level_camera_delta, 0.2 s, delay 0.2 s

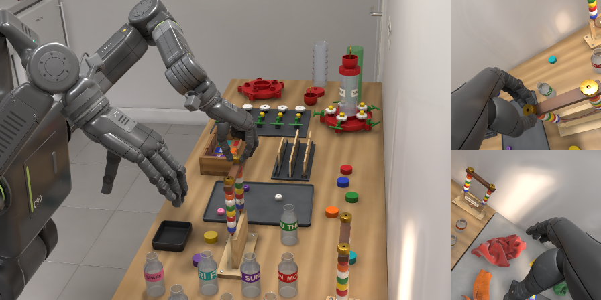R -149 482 824, 0 100 0, 98 0 -20, 96, tips 15 -12 123, 21 106 124, 4 106 125, -13 107 122, -28 104 102. L -8 669 1274, -1 100 0, -100 -1 2, 13, tips 15 -31 125, 24 -58 125, 6 -61 126, -10 -43 56, -22 -42 51. Base. Camera 914, -2 46 89, 100 5 0

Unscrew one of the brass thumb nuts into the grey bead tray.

R500500499 L501499498500392499487t502481494i499507498m499511495r500500500l501501500 B500500500
